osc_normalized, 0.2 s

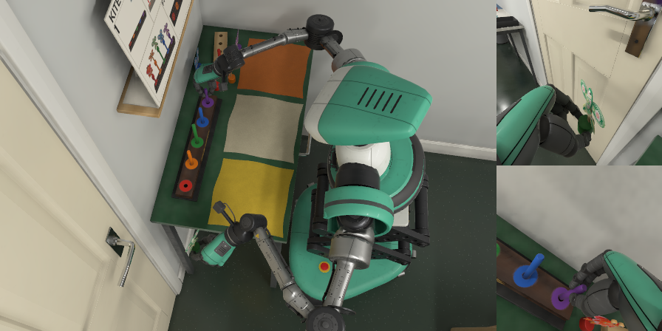R 595 -267 859, 1 0 -100, 100 -2 1, 3, tips 15 36 125, 24 54 125, 6 55 126, -10 42 57, -21 41 52. L 516 304 884, 58 -22 -78, -37 -93 -1, 10, tips 16 -29 124, 16 -65 125, 6 -45 62, -10 -43 56, -22 -42 51. Base. Camera 278 706 2293, 8 -44 -89, -99 -14 -2

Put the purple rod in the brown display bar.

[-0.002, -0.005, -0.004, 0.000, 0.000, 0.000, 1.00, 0.000, 0.000, 0.000, 0.000, 0.000, 0.000, 0.000, 0.000, 0.000, 0.000, 0.000, 0.000, 0.000, 0.000, 0.000, 0.000, 0.000, 0.000, 0.000, 0.000, 0.000, 1.00, 0.000, 0.000, 0.000, 0.000, 0.000, 0.000, 0.000, 0.000, 0.000, 0.000, 0.000, 0.000, 0.000, 0.000, 0.000, 0.000, 0.000, 0.000]
